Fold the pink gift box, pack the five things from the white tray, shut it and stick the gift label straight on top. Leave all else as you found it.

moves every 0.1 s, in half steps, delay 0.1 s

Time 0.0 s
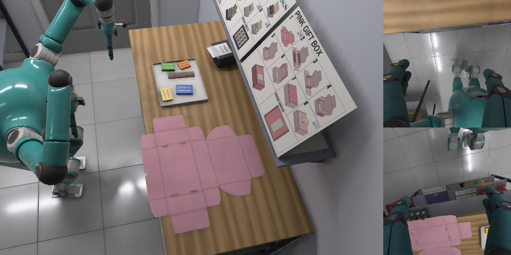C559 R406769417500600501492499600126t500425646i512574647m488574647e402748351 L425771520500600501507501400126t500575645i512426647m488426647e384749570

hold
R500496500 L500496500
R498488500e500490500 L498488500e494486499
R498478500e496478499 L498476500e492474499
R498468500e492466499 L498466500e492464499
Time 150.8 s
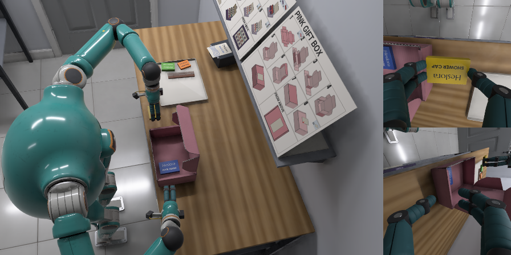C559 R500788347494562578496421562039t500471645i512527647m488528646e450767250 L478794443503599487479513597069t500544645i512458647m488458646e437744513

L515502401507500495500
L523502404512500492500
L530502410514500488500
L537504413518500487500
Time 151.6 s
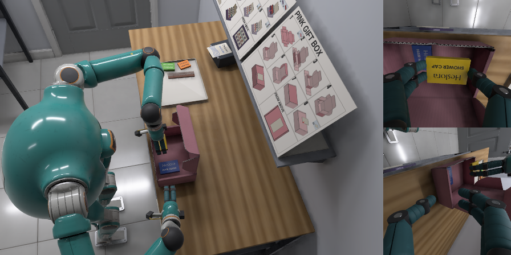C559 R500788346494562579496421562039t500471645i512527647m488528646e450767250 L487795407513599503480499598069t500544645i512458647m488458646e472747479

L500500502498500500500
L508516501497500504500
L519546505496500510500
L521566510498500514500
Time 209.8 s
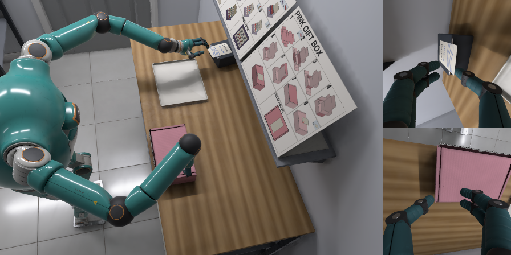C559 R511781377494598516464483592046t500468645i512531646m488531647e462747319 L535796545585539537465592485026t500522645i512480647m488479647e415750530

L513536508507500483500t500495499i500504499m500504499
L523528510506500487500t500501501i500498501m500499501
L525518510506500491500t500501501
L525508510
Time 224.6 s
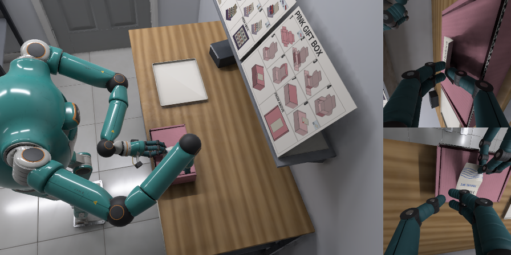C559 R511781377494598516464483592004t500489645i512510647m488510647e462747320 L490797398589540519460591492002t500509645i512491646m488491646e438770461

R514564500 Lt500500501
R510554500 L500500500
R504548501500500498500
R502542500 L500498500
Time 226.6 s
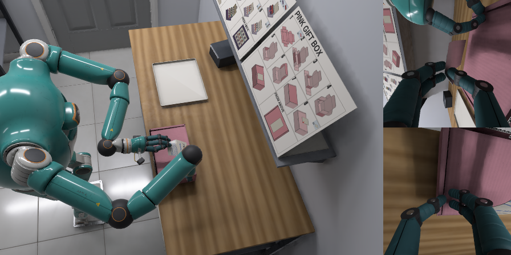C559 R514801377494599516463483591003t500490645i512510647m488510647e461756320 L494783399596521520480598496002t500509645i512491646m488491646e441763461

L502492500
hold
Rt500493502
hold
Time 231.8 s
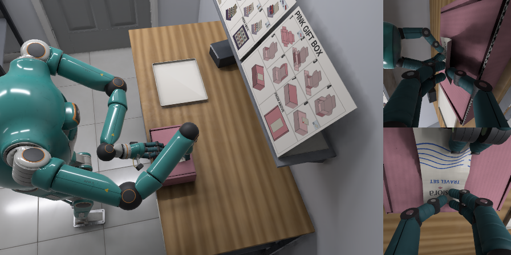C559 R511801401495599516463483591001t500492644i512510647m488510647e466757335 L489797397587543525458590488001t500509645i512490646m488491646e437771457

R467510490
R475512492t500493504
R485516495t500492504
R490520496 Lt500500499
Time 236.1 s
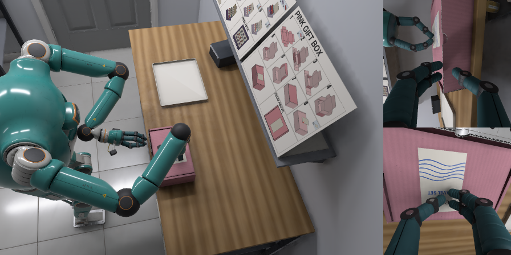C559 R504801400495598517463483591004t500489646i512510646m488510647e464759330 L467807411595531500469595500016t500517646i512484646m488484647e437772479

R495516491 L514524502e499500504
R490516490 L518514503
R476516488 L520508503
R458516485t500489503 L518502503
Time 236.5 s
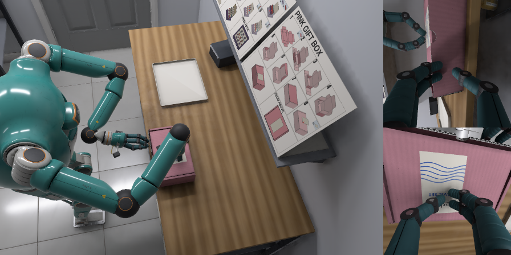C559 R503801399495598517463483591005t500488646i512510646m488510647e464759329 L470811411595531500469595500016t500517646i512484646m488485646e436774479

R446516483t500491503 L516502503
R444516482
R454516486t500494502 Lm500496502
R469516491t500495502 Lm500495503
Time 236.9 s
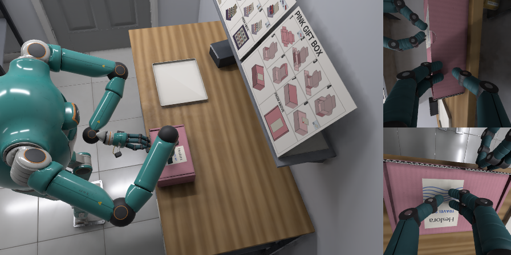C559 R493801396496599516463483591008t500485647i512510646m488510647e461760323 L471811411595530500470595500015t500517646i512484646m488487645e436774480

R485516495t500496501
R492512497 Lm500494504
R496504497t500497501 L506502503m500493504
R502488498t500498501 L502502500
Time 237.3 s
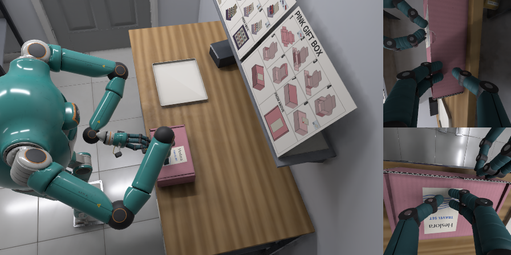C559 R490801395495599516463483591008t500485646i512510646m488510647e460761320 L471811412595531500469595500015t500517646i512484646m488486646e436774480

R504478499t500499501 L498500500m500494502
R502484498t500503499 L496500499
Rt500505499 Lm500498500
Rt500504498 Lm500503498
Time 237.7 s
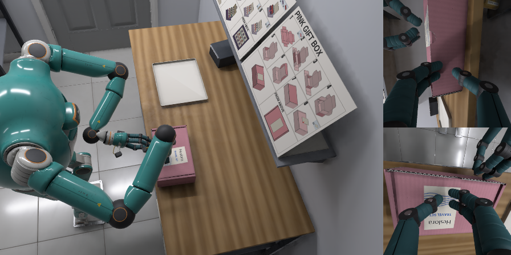C559 R490798395494599516463483591008t500485647i512510646m488510647e460759321 L471811412595531500469595500018t500517646i512484646m488480649e436774480

Rt500503499
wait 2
L498502500m500501500
hold
L498502502
hold
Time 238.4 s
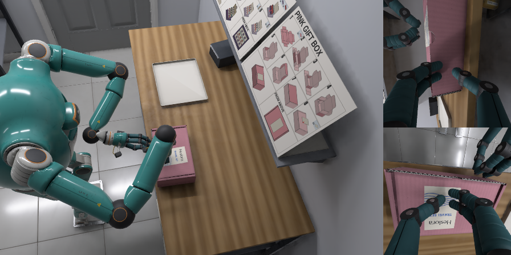C559 R490798395494598516463483591004t500489646i512510646m488510647e460759321 L471811412595531500469595500016t500517646i512484646m488483647e436774480

hold
R532498505490512496500t500497500i500503500m500503500 L502500500500502500500
R561494511483522495500t500488500i500512500m500512500 L504500501
R567494514483522495500t500485500i500515500m500515500 L506502503500502500500
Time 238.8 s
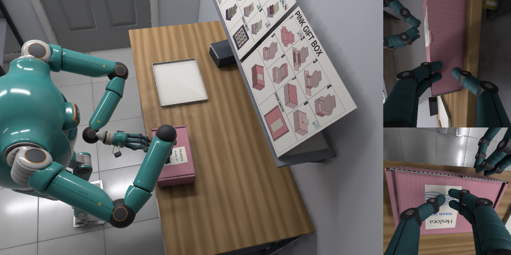C559 R493798395496599514467486593005t500488646i512511646m488511647e461759323 L471811412595531500469595500016t500517646i512484646m488483647e436774481

R559498510485520495500
R549500508490514496500 L504500501500504500500
R539502507494508497500 L504500501
R532510505
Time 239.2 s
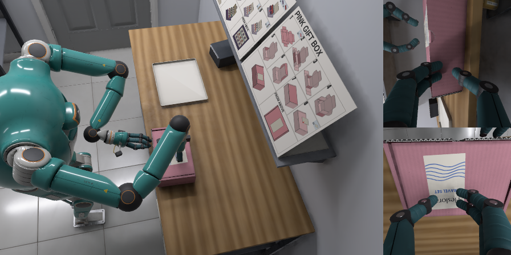C559 R506797397499600503480497598033t500474646i512525647m488524647e466755334 L472811412595531498469595501016t500517646i512484646m488483647e436773482

R526520504
R514524502
R502524502
R492516499
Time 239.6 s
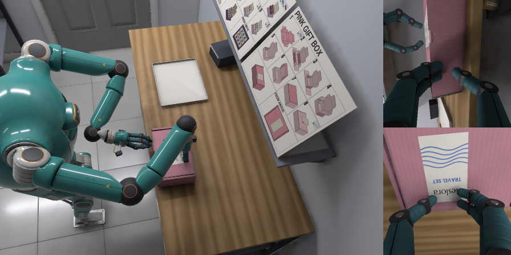C559 R512800398500600502482498598035t500473646i512525647m488525647e467755338 L472812412595531497469595501016t500517646i512484646m488484647e436773482

R482512497
R465512494e493506472
R445510489
R434510485
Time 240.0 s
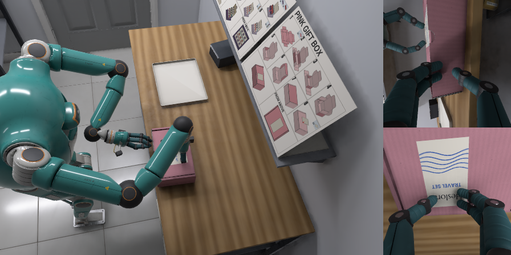C559 R508801398501600502482498598034t500474645i512525647m488525646e466756335 L472812412595531497469595501016t500517646i512484646m488484647e436773482

R431510486
R439508487m500501500
R451508490
R469508493
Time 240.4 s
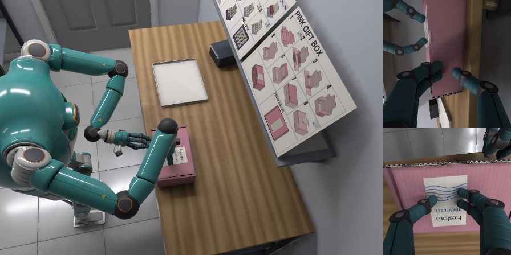C559 R495802395501600502481498598034t500474645i512525647m488525646e463758327 L472812412595531497469595501016t500517646i512484646m488484647e436773482

Rt500498501
R494506499
hold
hold
hold
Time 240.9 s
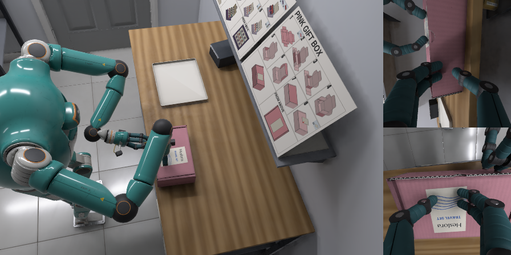C559 R491802394501600502482499598034t500474645i512525647m488526646e462759325 L472812412595531497469595501016t500517646i512484646m488484647e436773482

Rt500498501
Rt500497501 L502498500
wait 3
Rt500488501i500509500m500508500 L494498499t500508500i500491500m500489500
R496504497t500476500i500517500m500517500 L486496498t500517500i500483501m500480500
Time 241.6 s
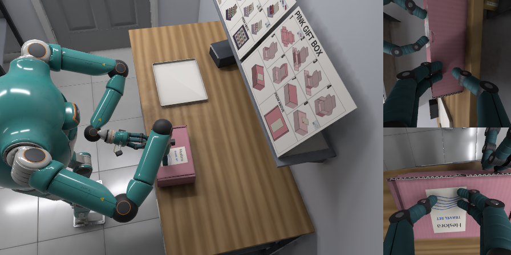C559 R491802395501600502482498598035t500474645i512526647m488526646e462759325 L472811412595531497469595501016t500517646i512484646m488484646e436773483

R496482497t500468499i500521500m500521500e503472494 L487490496t500517500i500483501m500481500e505494493
R498458498t500470498e507454495 L494480497i500488500m500489500
R500446500t500491499e506458499 L498456498
R498452498t500504500e504460499 L502440502
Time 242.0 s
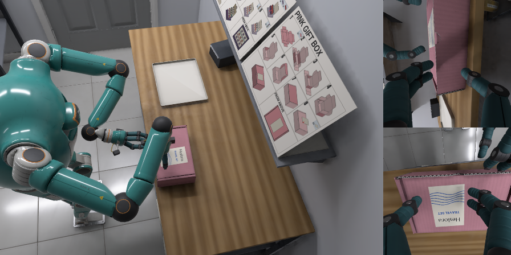C559 R491796394500600502482498598086t500442645i512546647m488546647e463753325 L470807412595531497469595501051t500535646i512467647m488466647e437772481

R502456490502504500500t500509501e500456488 L510444512500502502500
R503458482506506499500t500507501e492466474 L522456526502504502500
R502462466510510500500 L542462560501510504500
R504462452516516499500 L559462593501516506500e470422637
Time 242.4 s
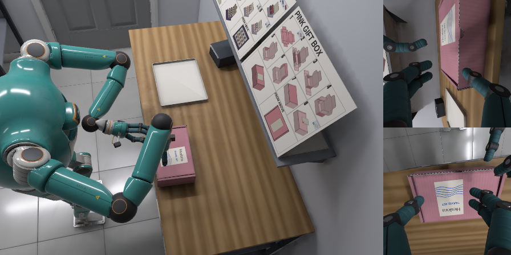C559 R491786392501600505485495599080t500450645i512547647m488547646e463745322 L473796416595532495468595503052t500535646i512466647m488466647e439764486

R505464438521520497500 L559466606501518506500e449414645
R507466422525526496500 L551468602501518508500e433418632
R508468406531530495500 L544462599501518508500e421418616
R508474396535534496500 L534460595501518506500e412424600
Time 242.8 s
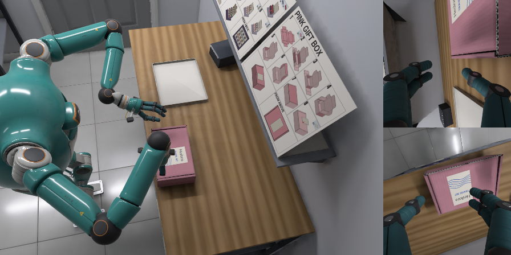C559 R493778377506597522502478597079t500451646i512547647m488547646e453741305 L486788438591537483463593508053t500535646i512466647m488466647e429746516

R507474390538536494500 L519458591501518506500e406430583
R506478385539538495500 L503462586501516506500e405438569
R505486389539536495500 L495470574501514506500e414450554
R507486398536534494500 L495470564501514506500e422456539
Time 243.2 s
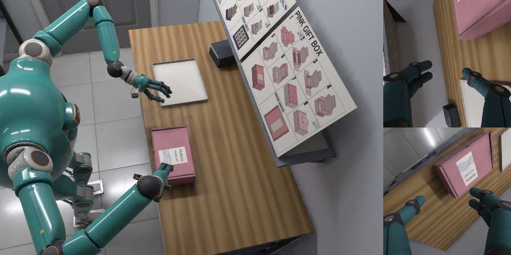C559 R495772352519586546526450583079t500451646i512548647m488547646e427731283 L488779457587541472461591514053t500535646i512466647m488466647e409731535

R509492410531532495500e417394508 L495478554501512506500e437466526
R510492445517520497500e458446507 L497486532e465478514
R505496481506506499500
hold
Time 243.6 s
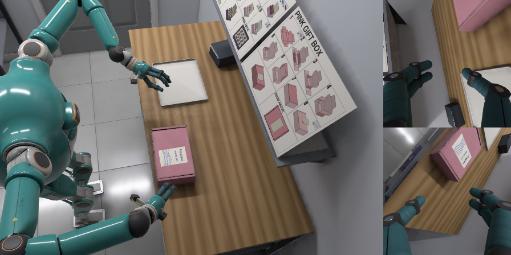C559 R496770337532577556537436567079t500451646i512548647m488547646e408710281 L487775467584544467459590517053t500535646i512466647m488466647e396724541

R500502502500500500500 L502502500
hold
hold
hold
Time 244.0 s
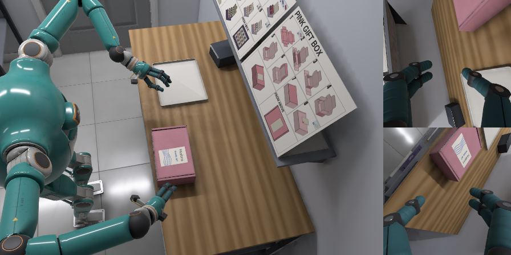C559 R497770337532576556538435566079t500451646i512548647m488547646e408710281 L487775467583544467459590517053t500535646i512466647m488466647e396723541

hold
hold
hold
hold
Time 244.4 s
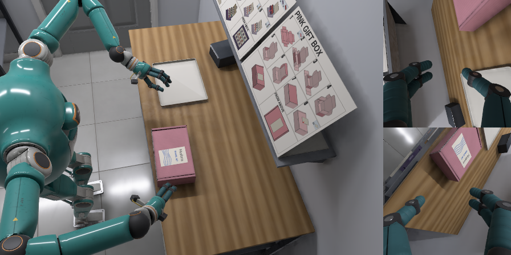C559 R497770337532576556538435567079t500451646i512548647m488547646e408710281 L487775467583544467459590517053t500535646i512466647m488466647e396723541

hold
hold
hold
hold
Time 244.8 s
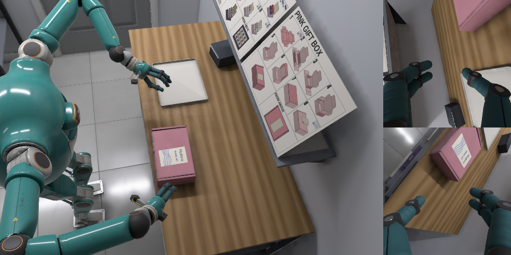C559 R496770337532576556538435567079t500451646i512548647m488547646e408710281 L487775467583544467459590517053t500535646i512466647m488466647e396723541

done
